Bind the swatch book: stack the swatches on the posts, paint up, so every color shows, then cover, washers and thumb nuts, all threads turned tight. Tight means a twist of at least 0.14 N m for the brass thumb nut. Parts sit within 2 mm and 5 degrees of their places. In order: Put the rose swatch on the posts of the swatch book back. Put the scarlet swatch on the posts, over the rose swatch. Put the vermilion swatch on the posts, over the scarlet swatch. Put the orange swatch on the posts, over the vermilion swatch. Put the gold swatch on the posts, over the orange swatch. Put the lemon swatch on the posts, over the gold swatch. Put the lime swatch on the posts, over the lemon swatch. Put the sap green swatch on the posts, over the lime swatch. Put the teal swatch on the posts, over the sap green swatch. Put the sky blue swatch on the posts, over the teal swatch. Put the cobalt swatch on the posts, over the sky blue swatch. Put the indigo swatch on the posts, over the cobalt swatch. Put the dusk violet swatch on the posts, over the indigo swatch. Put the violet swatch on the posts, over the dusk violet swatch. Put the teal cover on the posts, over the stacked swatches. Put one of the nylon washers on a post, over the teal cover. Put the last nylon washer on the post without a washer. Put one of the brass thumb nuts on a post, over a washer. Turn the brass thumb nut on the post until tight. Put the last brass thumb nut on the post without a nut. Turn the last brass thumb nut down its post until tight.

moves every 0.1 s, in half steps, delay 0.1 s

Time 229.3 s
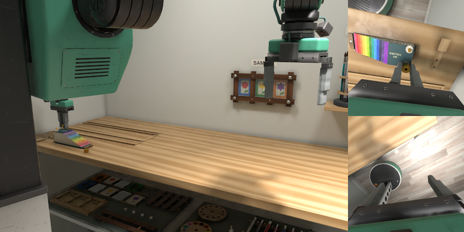C512 R558528412499600500566501424110e529418342 L362588594500600500415500552020e312463559

L500498498502546502500
L500498498502592502500
L500500498500608502500
L500500498500610502500e500500502
L498498498500610502500
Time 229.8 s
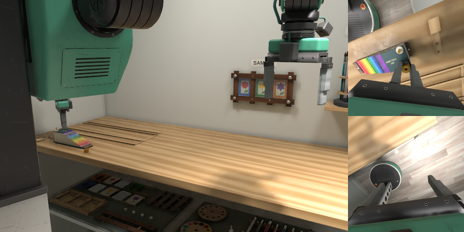C512 R558528412499600500566501424110e529418342 L362588594500600500463500593020e313462560

L498500498500610502500
L498500500502608502500
L498500500502608502500e500502500
L498500500500610502500
L498500500500610500500
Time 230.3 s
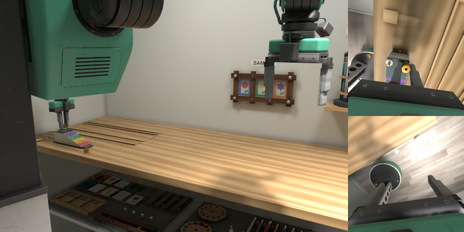C512 R558528412499600500566501424110e529418342 L362588594499600500561500579020e313462560

L500500500500608500500
L500500500502608502500
L500500500502610502500e498502498
L500500500500610500500
L500500500500610500500
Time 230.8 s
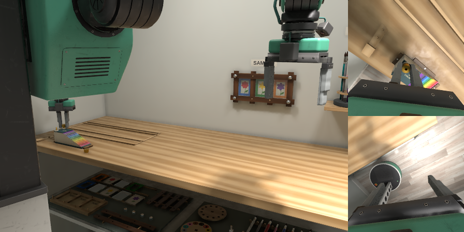C512 R558528412499600500566501425110e529418342 L362588594500600500599500488020e314461561

L500500498500602502500
L500500498500564502500
hold
hold
L500498498502500500500
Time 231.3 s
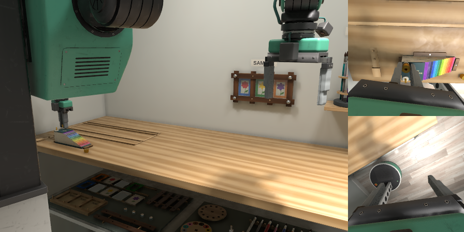C512 R558528412499600500566501424110e529418342 L362588594499600500576500435020e314461561

hold
L500498500500500500500
hold
hold
L500500498500500498510
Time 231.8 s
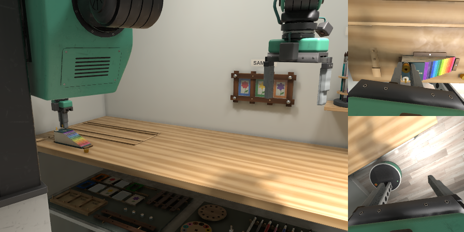C512 R558528412499600500566501424110e529418342 L362588594499600500576500435020e314461561

L500500498500500498508
hold
hold
L500498498502492500500
L500496498500450500500
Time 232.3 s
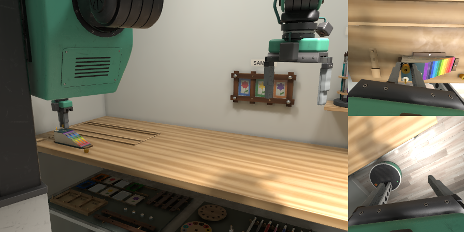C512 R558528412499600500566501424110e529418342 L362589595500600500576500435028e314461561

L498494498500406500500
L498494498500386500500e495504495
L499496496500380498500
L500498498500380498500
L500498498500382498500
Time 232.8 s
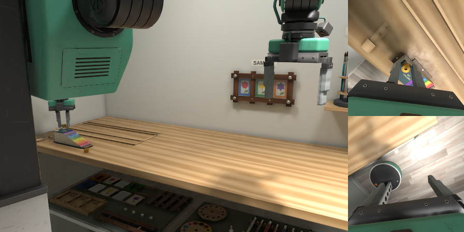C512 R558528412499600500566501424110e529418342 L362588594500600500598500521028e314461560

L500498498500380498500
L500498498500380500500e495506497
L500498498500382500500
L500498498500382498500
L497500496500380498500
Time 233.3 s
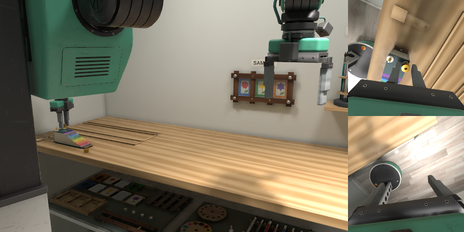C512 R558528412499600500566501424110e529418342 L362588594500600500523500597028e313462560

L498498498500380498500e495506495
L500498498500382498500
L500498498500382498500
L500498498500382498500
L500498498500380498500
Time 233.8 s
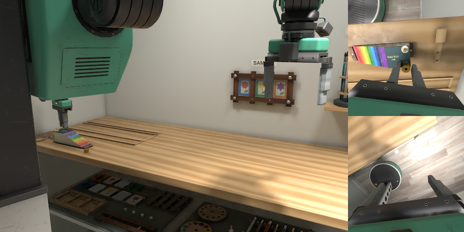C512 R558528412499600500566501424110e529418342 L362588594500600500422500563028e312462559

L500500498500380498500e498506498
L500500498500382498500
L500498498500382498500
L498498498500380498500
L500498498500380498500e493506493
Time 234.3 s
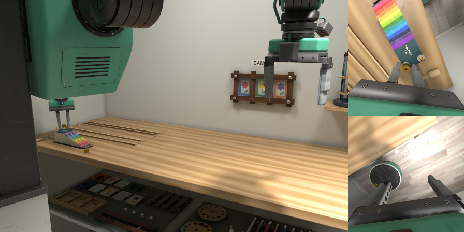C512 R558528412499600500566501424110e529418342 L362588594500600500409500458028e312463559

L500498498500388498485
L500498498500432498500
L498498498500476500500
hold
L500498498500508500500
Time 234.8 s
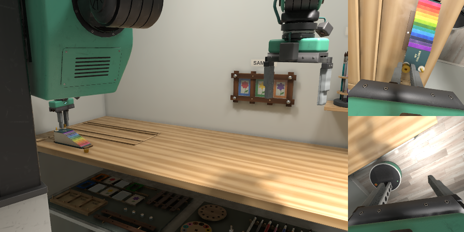C512 R558528412499600500566501424110e529418342 L362588594500600500454500411020e311464558

L500498498500550500490
L500498498500596502500
L500498498500616502500
L500498498500618502500e500500500
L500498498500618502500
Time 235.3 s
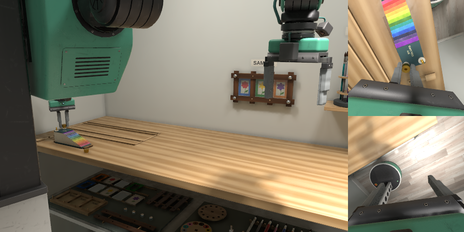C512 R558528412499600500566501424110e529418342 L362588594500600500407500462020e312463559

L500498498500620502500
L500498498500620502500
L500498498500618502500
L500498498500618502500e503502504
L500498498500620502500
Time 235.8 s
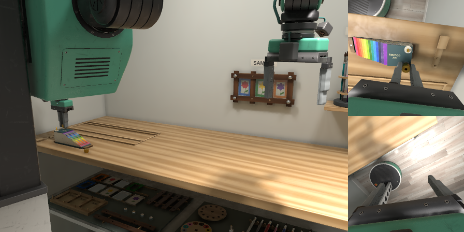C512 R558528412499600500566501424110e529418342 L362588594500600500426500567020e313462559

L500498498502620502500
L500498498502618502500
L500498500500618502500e500502500
L500498498500620502500
L500498498502620500500
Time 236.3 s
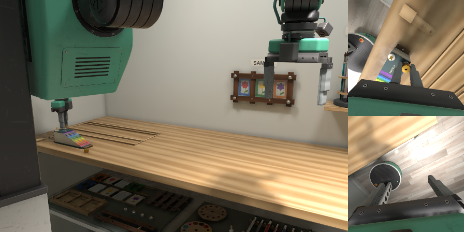C512 R558528412499600500566501424110e529418342 L362588594500600499528501596020e313462560

L500498498502620500500
L500500498500620502500
L500500498500618502500e500500502
L500498498502618500500
L500498498502620500500
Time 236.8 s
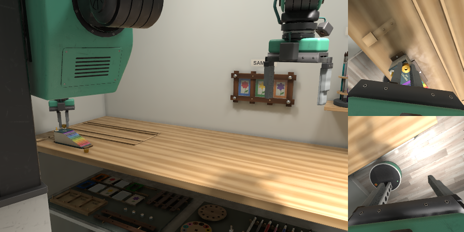C512 R558528412499600500566501424110e529418342 L362588594500600500599500516020e314461560

L498498498500620502500
L498498498500610502500e500502500
L498498498502568502500
L498498498502526500500
hold
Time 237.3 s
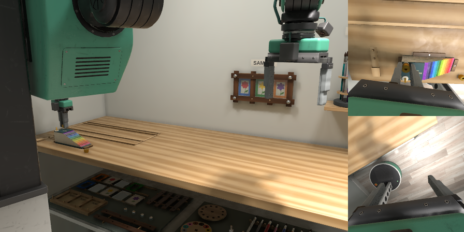C512 R558528412499600500566501424110e529418342 L362588594500600500576500435020e314461561

hold
L500498498500500500510
L500498498500500500508
hold
hold
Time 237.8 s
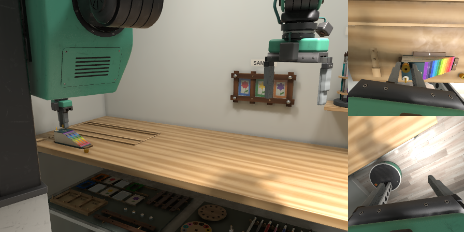C512 R558528412499600500566501424110e529418342 L362588594500600500576500435028e314460561

L500500498500492500500
L500500498500450500500
L500498498500406500500
L500498498500384498500
L498498498500380498500
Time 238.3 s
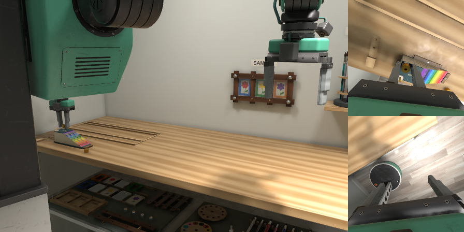C512 R558528412499600500566501424110e529418342 L362588594500600500597500476028e314461561

L498498498500380498500e493506493
L500498498500382498500
L500498498500382500500
L500498498500380500500
L500498498500380498500
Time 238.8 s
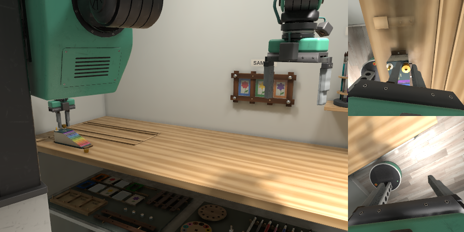C512 R558528412499600500566501424110e529418342 L362588594500600500563500578028e313461560

L500498498500382498500
L498498498500382498500e495508495
L500498498500382498500
L500498498500380498500
L500498498500380498500
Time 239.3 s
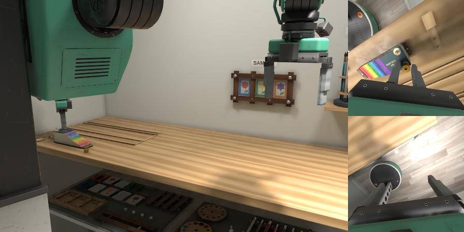C512 R558528412499600500566501424110e529418342 L362588594500600500458500591028e313462559

L500500498500380498500
L500500498500380498500e495506497
L500498498500382498500
L500498498500382498500
L497498496500380498500
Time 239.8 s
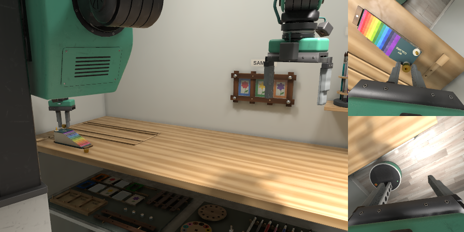C512 R558528412499600500566501424110e529418342 L362588594500600500400500501028e312463559

L500498498500380498500
L500498498500380498500e495508495
L500498498500390498485
L500498498500430498500
L498498498500476500500
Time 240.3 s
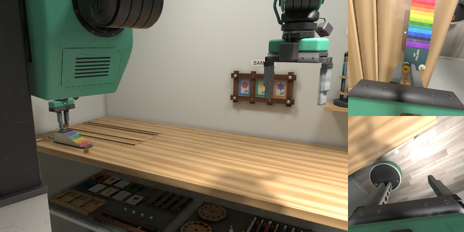C512 R558528412499600500566501424110e529418342 L362588594500600500450500414020e311464558

hold
L500498498500508500500
L500498498500550500490
L500498498500596502500
L500498498500616502500
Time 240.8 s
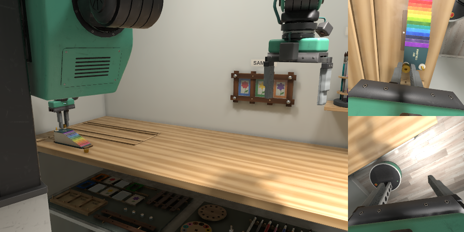C512 R558528412499600500566501424110e529418342 L362588594500600500433500426020e311464558

L500498498500618502500e500500500
L500498498500618502500
L500498498500614502500
L500498498500586500500
L500498498500556500500
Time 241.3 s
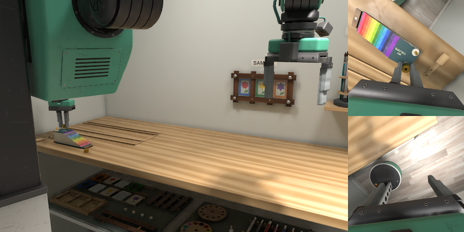C512 R558528412499600500566501424110e529418342 L362588594500600500403500524020e312463559

L500498498500542502500
L500498498500540502500
L500498498502540500500
L500498498502544500500
L500498498500572502500e498506498
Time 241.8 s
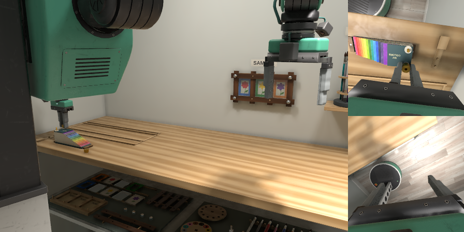C512 R558528412499600500566501424110e529418342 L362588594500600500420500561020e313462559

L500500498500602502500
L500500498500616502500
L500500498502614502500
L500500498502586500500
L500498498500556500500
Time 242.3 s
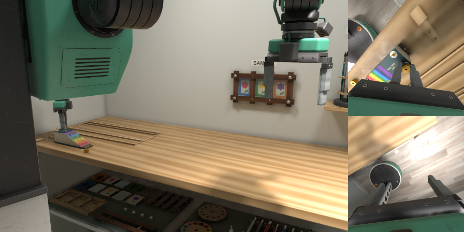C512 R558528412499600500566501424110e529418342 L362588594500600500502500600020e313462560

L500498498500542500500
L500498498500540500500
L500498498500540500500
L500498498502544502500
L500500498502572502500e498506498
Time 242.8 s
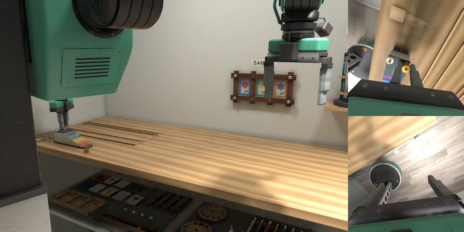C512 R558528412499600500566501424110e529418342 L362588594500600500542500591020e314461560

L500500498500602500500
L500500498500616500500
L500500498500618502500
L500500498500618502500
L500500498500618502500
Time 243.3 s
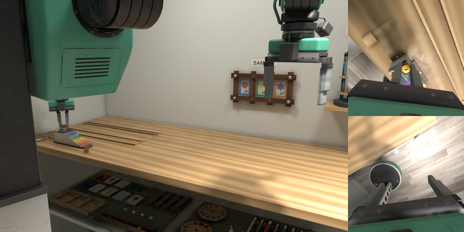C512 R558528412499600500566501424110e529418342 L362588594500600500599500516020e314461560

L500500498500620500500e498500498
L500500498500612500500
L500498498502570500500
hold
L500498498500504500500
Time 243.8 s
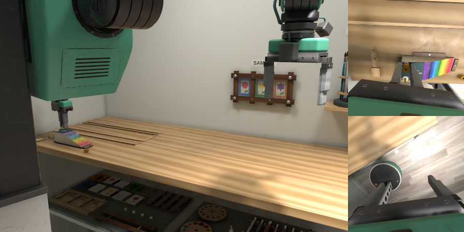C512 R558528412499600500566501424110e529418342 L362588594500600500576500435020e314461561

hold
hold
L500498498500500500510
L500498498500500500508
hold
hold
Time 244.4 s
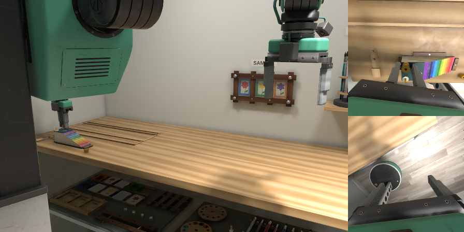C512 R558528412499600500566501424110e529418342 L362588594500600500576500435028e314461561

L498500498500492500500
L498500498500450500500
L500498498500406500500
L500498498500384498500
L500498498500382498500
